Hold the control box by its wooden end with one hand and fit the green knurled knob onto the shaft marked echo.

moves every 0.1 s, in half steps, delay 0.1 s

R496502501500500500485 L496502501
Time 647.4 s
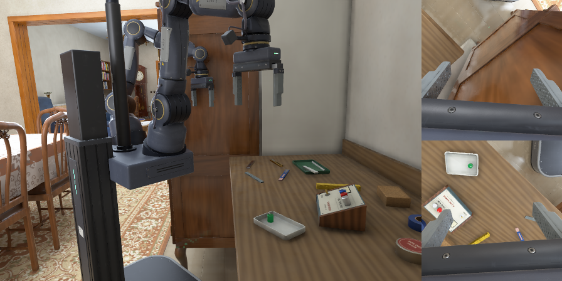C511 R528513422500600500433500574110e473434478 L490522578500600500433500574110e413436582

R498514487500512500500
R503534468500532500468
R508556457500556500500
R507572460500572500469
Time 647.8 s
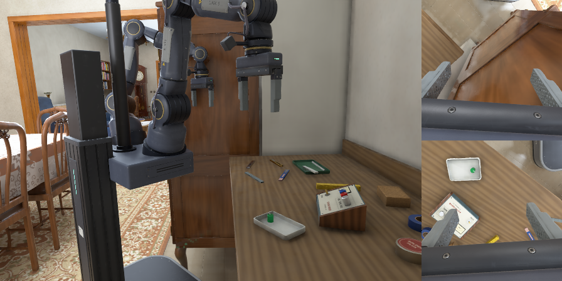C511 R529518418500600500445500584086e476435475 L490522578500600500433500574110e413436582

R504578465500584500500
R503574470499588498483
R501570474499588498500
R500572477500588500482
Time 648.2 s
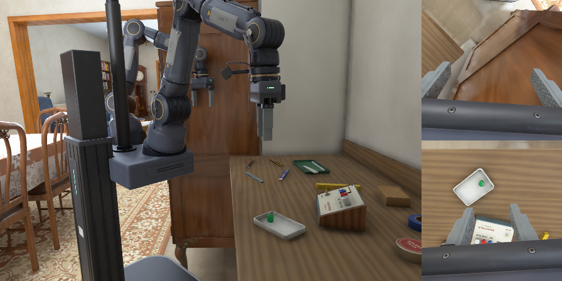C511 R531532411500600500496500600048e484439467 L490522578500600500433500574110e413436582

R502574479500586500500
R502578479499588498494
R501586482499582498500
R501596484500576500500
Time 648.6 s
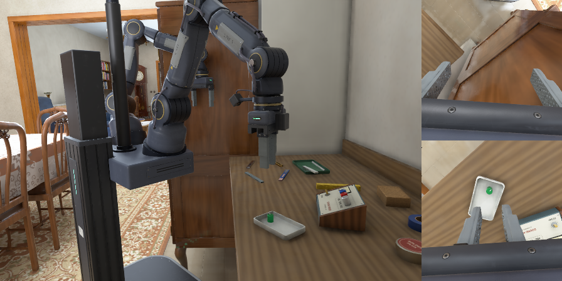C511 R532550406500600500564500577028e492444460 L490522578500600500433500574110e413436582

R499588488500554500500
R497566492499524498500
R496538498
R497516500
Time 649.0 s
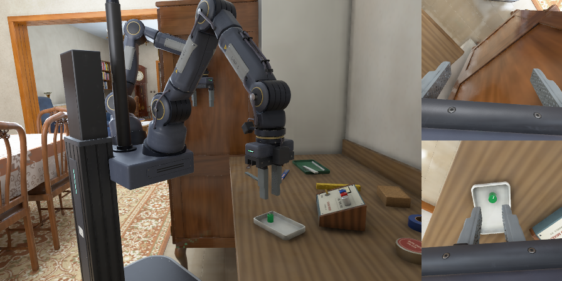C511 R533567404500600500585500553028e501452453 L490522578500600500433500574110e413436582

R497502500500500500500
hold
hold
R496514501e514520485
R496536501
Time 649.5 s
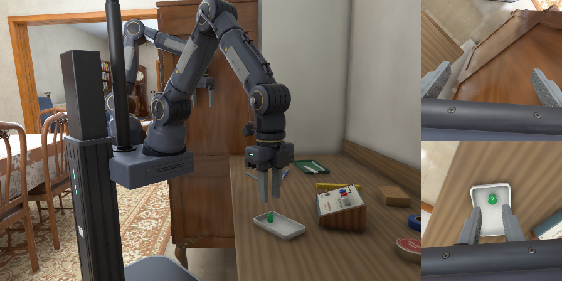C511 R533568404500600500585500553028e502453453 L490522578500600500433500574110e413436582

R496548501
R498544501
R497536500
R496532501
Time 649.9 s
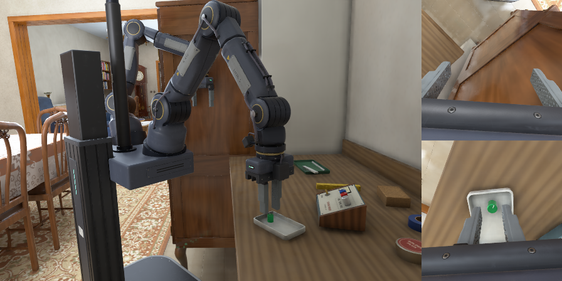C511 R533576404500600500585500553028e504457449 L490522578500600500433500574110e413436582

R496522501
R496510501
hold
R497502500500500500473
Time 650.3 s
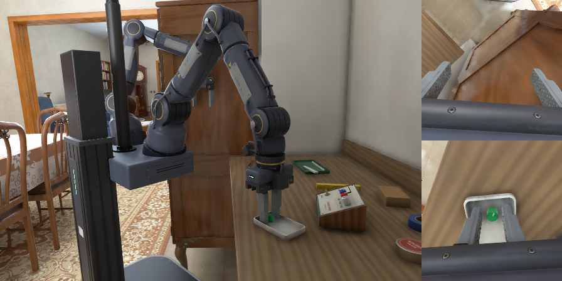C511 R533581404500600500584500554028e506460447 L490522578500600500433500574110e413436582

hold
hold
hold
hold
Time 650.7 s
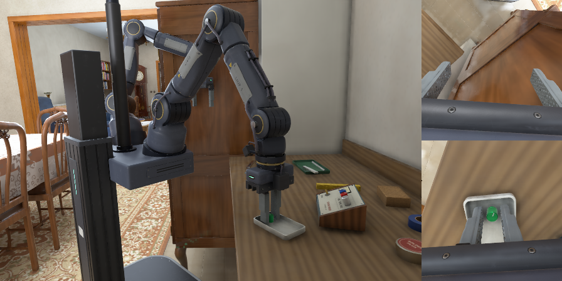C511 R533581404500600500584500554024e506460447 L490522578500600500433500574110e413436582

hold
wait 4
R493500500
hold
hold
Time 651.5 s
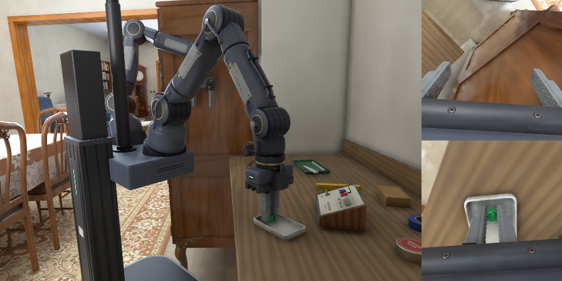C511 R532581404499600500584500554014e506460447 L490522578500600500433500574110e413436582

hold
R497476512
R498450531
R502440563499502498500
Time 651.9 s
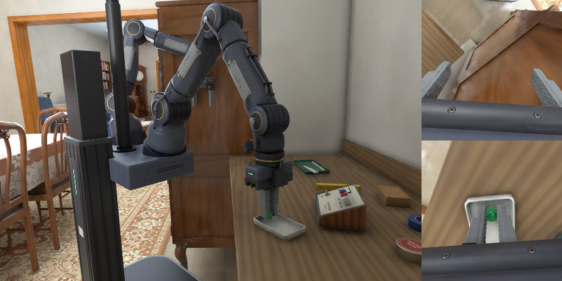C511 R533577406500600500585500553014e505458448 L490522578500600500433500574110e413436582

R507446592500504500500
R507460610500506500500
R507472617503508500500
R510482620503510500500
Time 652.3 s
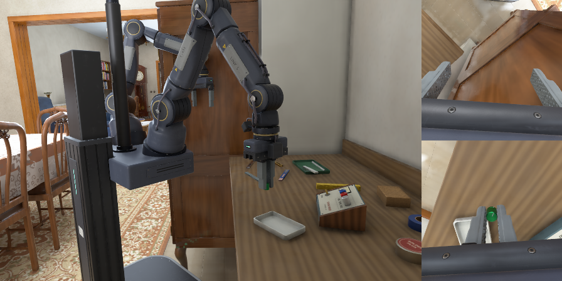C511 R534568423500600499586500551014e498447461 L490522578500600500433500574110e413436582

R511488624502512499500
R509496626500514500500
R509500626500514500500
R511504624502514499500
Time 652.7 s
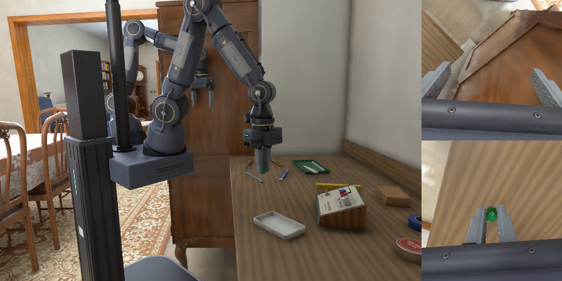C511 R537565452500600499590500543014e492441468 L490522578500600500433500574110e413436582

R511506624502514499500
R509510626500512500500
R509516626501512502500
R509522626503512500500
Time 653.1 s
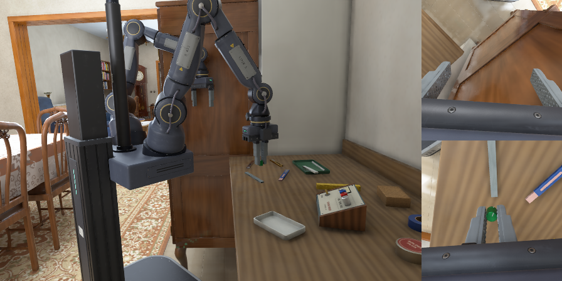C511 R540567479500600499594500535014e494441472 L490522578500600500433500574110e413436582

R509526618502510499500e573528548
R508534614
R506540598502504499500
R503540568
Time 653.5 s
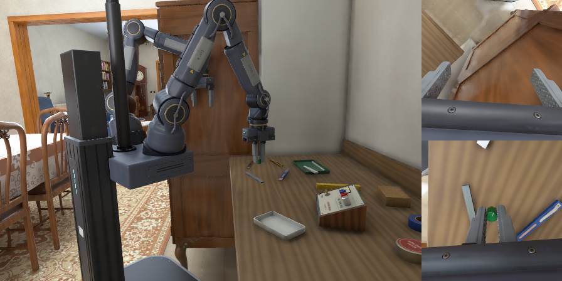C511 R543573503500600500596500529014e505444482 L490522578500600500433500574110e413436582

R502534536
R498520514
hold
hold
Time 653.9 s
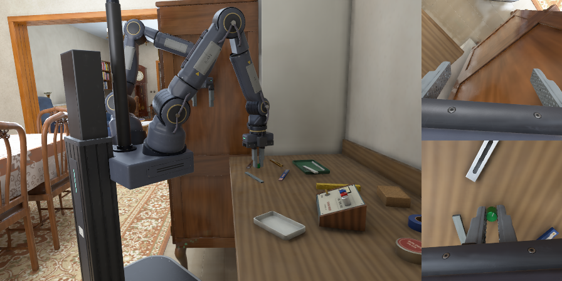C511 R544579511500600500596500529014e512449490 L490522578500600500433500574110e413436582

hold
R497508500
R497514500
R497514500
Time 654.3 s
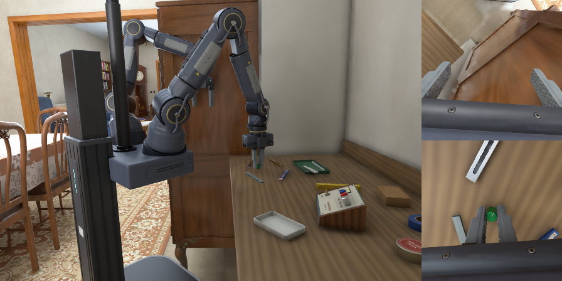C511 R544580511500600500596500529014e513449490 L490522578500600500433500574110e413436582

R497512500
R496508501
R496504501500500500513
hold
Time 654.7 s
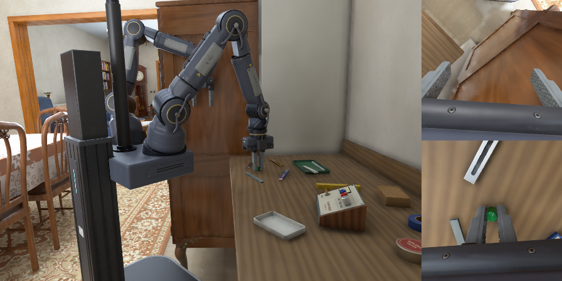C511 R544582511500600500596500529014e515450492 L490522578500600500433500574110e413436582

hold
hold
R497496500
R498472494
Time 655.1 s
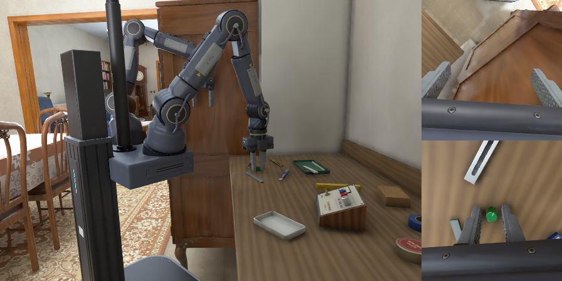C511 R544582510500600501596500529027e515450492 L490522578500600500433500574110e413436582

R500444483499498498500
R506422458500486497500
R510416433502470499518 L496502495500500500493
R515426409504452499500 L505502474
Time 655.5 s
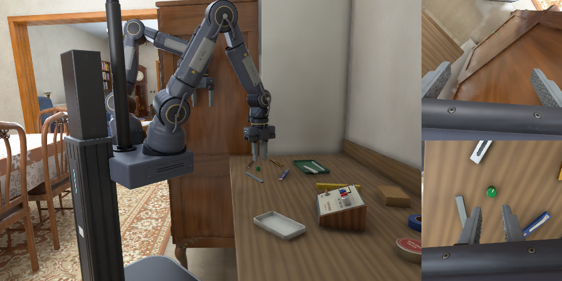C511 R545569504501600501593499535027e506445484 L490522578500600500433500574110e413436582

R518440397505438496532 L517504450500500500480
R521454392506428495500 L530510433
R521466397505424494540e496508468 L537516422500500497485
R519474398504422492532e508514467 L545522419
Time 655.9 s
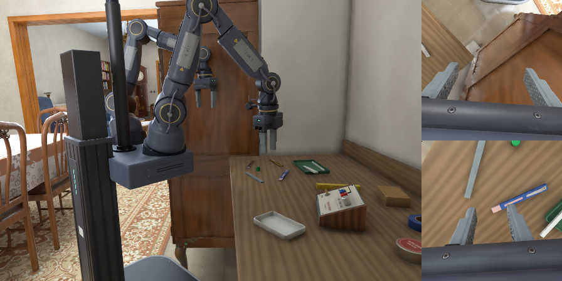C511 R550557483502600506568494573048e492440472 L495523567499600500433499574083e418436579

R517478395506420491530e516518465 L549526418502500496487
R517484392504416489500e526522465 L555530419504500495500
R517488390505414486515 L559536419505500494488
R519490391505412486500 L562540419505500494500
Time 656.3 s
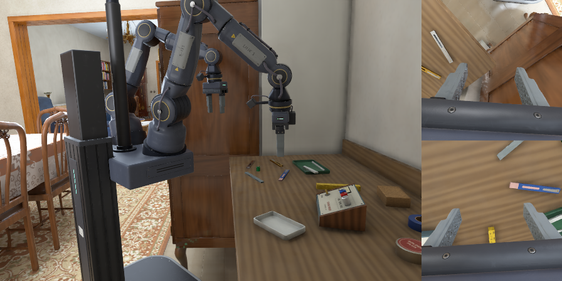C511 R554552461504599512514487598092e490441466 L507529549502600502433500574058e430440569

R517494392504414485511 L561542425507500492488
R517498390502414483500 L561544427507500490500
R519500386503414480500 L562548429507500490487
R521504384502416479500 L561552432506500491500
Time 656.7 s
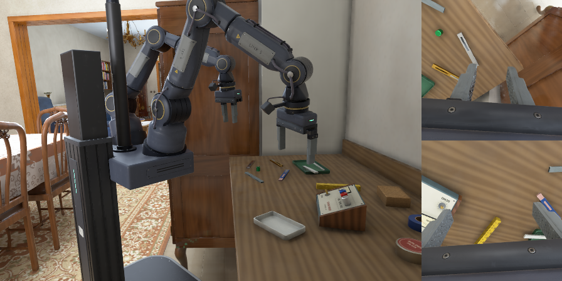C511 R559551437506598519452486587110e495446458 L521538533507599508432499574034e443449556

R522508379502418479500 L564558435506500491500
R521512377500426480500 L561564437506500491500
R521516377501436482500 L557570443506500491500
R518522384501454484500 L548574451505502494500
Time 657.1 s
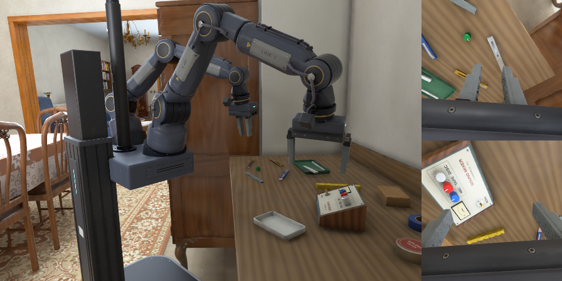C511 R564553411507597524412495547110e500459444 L535551518513598512432499574028e455463543

R517530392500474490500 L540578463
R513532418499490496500 L523570478500500497500
R507532442 L510558490
R501522472 L500534497
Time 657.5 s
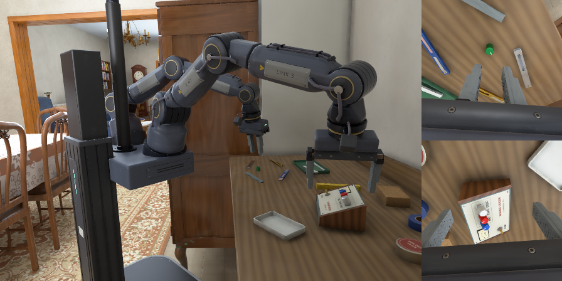C511 R569559390508596527405499530110e506479430 L543566511515598514433499574028e463480534

R497510492 L496514501
hold
hold
R496518508 L494516502
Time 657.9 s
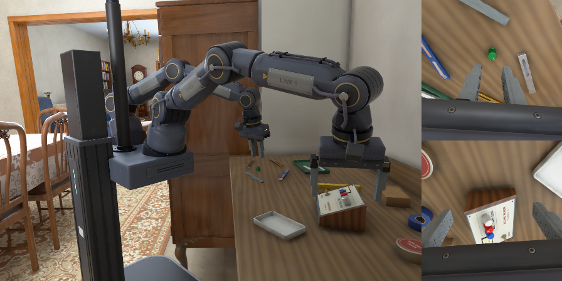C511 R569561388508596526405500530110e508485428 L544569510515598514433500574028e464483534

R499538516 L494532502
R500548517 L494538502
R500548517 L494532502
R499550516 L492528503
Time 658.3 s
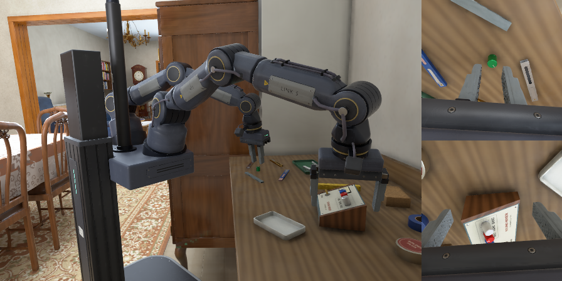C511 R570569390508596526405500531110e508487428 L544575510515598514433500574028e465486533

R499548516 L492526503
R498542514 L494524502
R497534512 L494520502
R496518508 L494512502
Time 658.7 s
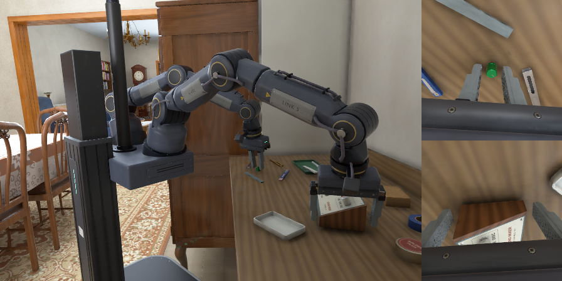C511 R571578393508596526405500531110e510490427 L544580510515598514433500574028e466489533

R495506504
hold
R494500502499500498470 L494500502502500499473
hold
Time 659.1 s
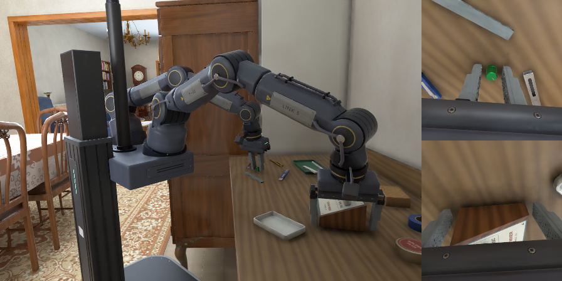C511 R571580393508596526405500531110e510491427 L544581511515598514433500574028e467490532

L493500500
hold
hold
hold
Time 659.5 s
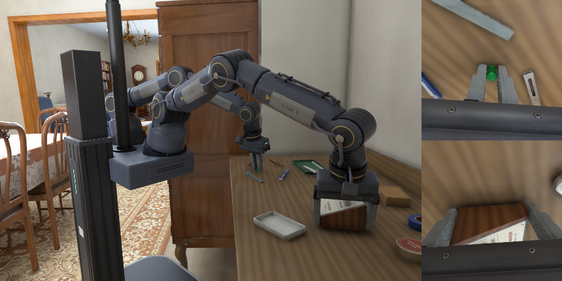C511 R571580393509596526405500530094e510490427 L544581510515598515433499574014e467490532

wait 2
R488498514500502500500 L493480498499502498500
R478498531500506500500e500492503 L494458492499510498500
R468496547500506500500e492474506 L494446479496530495500
R462496553502508499500 L493448470496550491500
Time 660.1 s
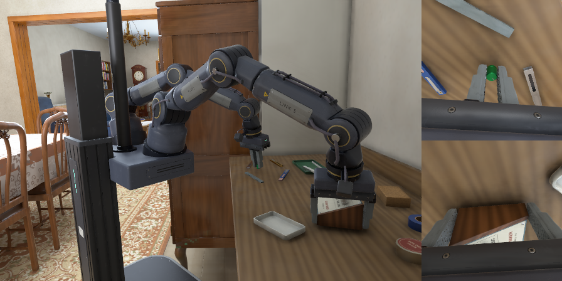C511 R569580396509596525406500533094e508486428 L544577509516598513435500576014e465487532

R461498554502510499500 L495454464494560489500
R459498556502510499500 L494464459496566488500
R457498552503512500500 L494474459496568485500
R453498550503512500500 L494478459498568484500
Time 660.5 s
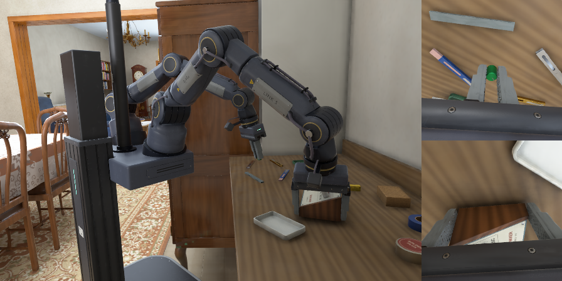C511 R562580407511597524408501540094e503474432 L544567502526597502471506596014e462477536

R453498548502512499500 L496484461498566484500
R453498548502512499500 L494486459501564484500
R452498546502514499500 L496488461501564482500
R451498544502512499500 L494490459503566480500
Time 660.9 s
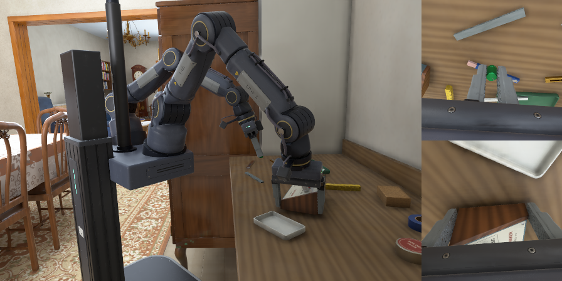C511 R553580417514597522413501550094e498464436 L543563493534593485521508597014e462473541

R450498543502512499500 L494492459504564482500
R450498543503510500500 L494494455506564481500
R448500541503510500500 L495496454506564478500
R450500540502508499500 L496496451508564477500
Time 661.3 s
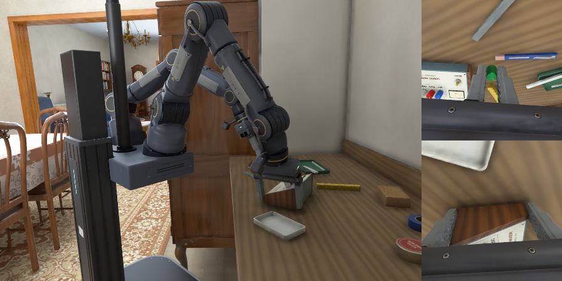C511 R543580427516597521419500558094e494458441 L543561484536589471565499576014e464475546

R452500533502506499500 L495498446508564477500
R464500525502504499500 L497502442508560477500
R478500514 L499510438507546482500
R489500506 L497516440506528488500
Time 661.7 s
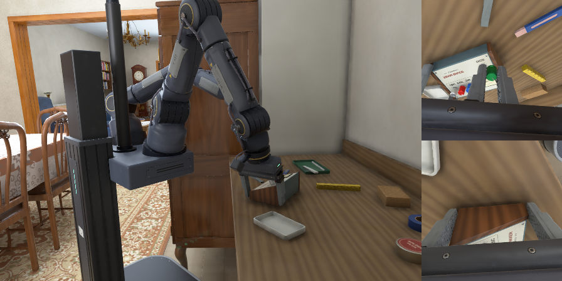C511 R535580434517596520422501563094e490453443 L544561472534585460590482539014e468481548

L497518452502514493500
L496516475
L496510491
hold
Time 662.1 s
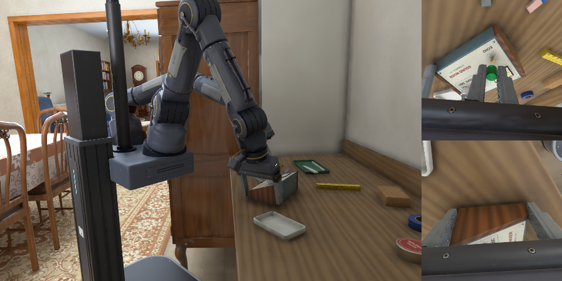C511 R534580434517596521422500563094e490453444 L544565463533584457594477526014e470489541

hold
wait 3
L492500499
hold
hold
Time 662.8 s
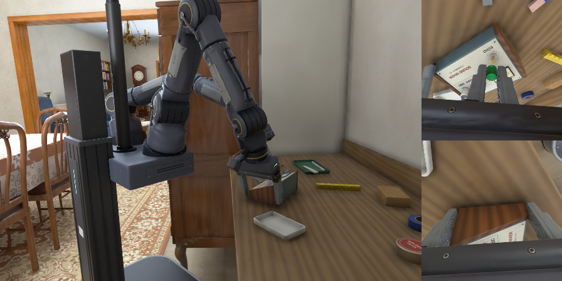C511 R534580434517596520422500563094e490453444 L544565462533584457594477526014e470490541

hold
L496506501
L498512501
L498514501
L498512501502500499500
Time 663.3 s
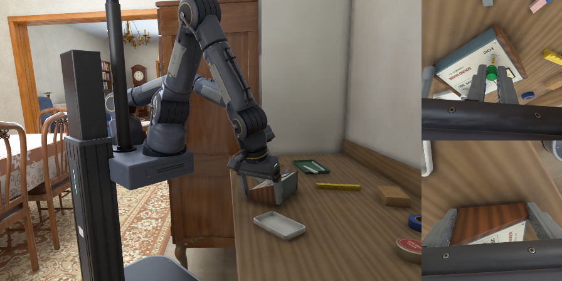C511 R534580434517596520422500563094e490453444 L545566462533584457594477526014e470491540

hold
hold
L493500500500500500500
hold
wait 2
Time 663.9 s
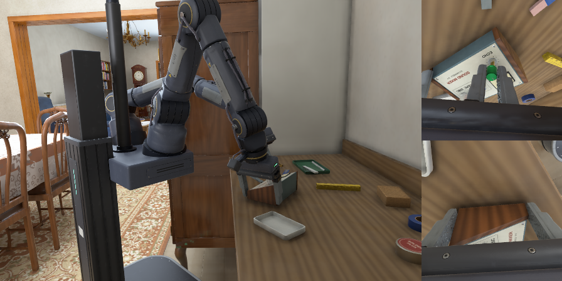C511 R534580434517596520422500563094e490453444 L545568462533585458594477526014e470492539

L496500501
L497502500
L497508500
L497510500
L496512498
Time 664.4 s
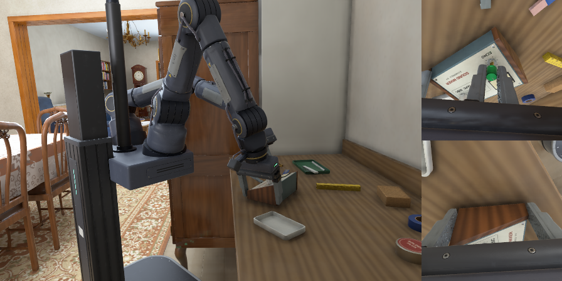C511 R534580434517596520422500563094e490453444 L546569461533585458594477526014e470493539

L496514498
L498514497
L497514500
L497514500
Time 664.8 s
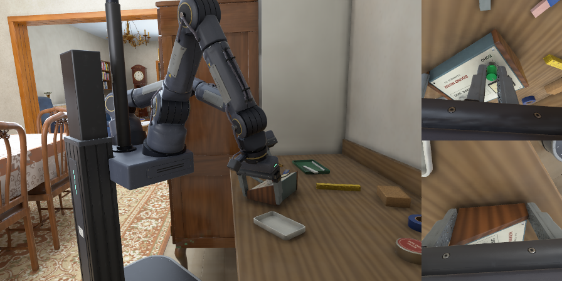C511 R534580434517596521422500563094e490453443 L546571461533584458594477526014e471496538

L497516500
L497516500
L499516498
L497516500
